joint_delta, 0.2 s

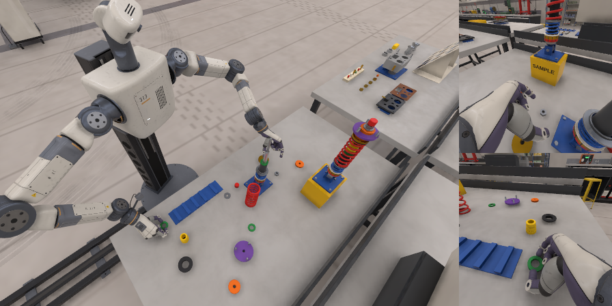R joints 39 83 -110 122 -50 -41 171, 327 -311 5, 24 52 -82, 91 -42 0, 18, tips 17 23 107, 17 69 108, 6 44 67, -10 41 60, -21 41 54. L joints 50 55 -69 104 25 -48 107, 619 223 124, 29 -50 -82, -87 -50 0, 48, tips 15 -4 124, 15 -90 126, 6 -44 74, -10 -40 66, -21 -39 59. Torso joints 678. Base. Camera 721 -455 987, -28 54 -80, 87 49 3

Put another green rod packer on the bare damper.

R526522520544574514432497t500502499i500497499m500500500r500499500l500500500 L500500500500500500500501t500501500i500499500m500500500r500500500l500500500 B500500500
